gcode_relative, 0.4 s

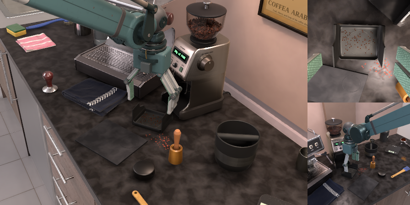R 857 405 98, 0 0 -100, 67 -74 0, 144. Camera 419 -577 830, 34 75 -56, 92 -40 2

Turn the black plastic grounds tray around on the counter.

G91 G1 X0.8 Y1.8 Z-26.4 A0.0 B0.0 C-0.6 S143.9
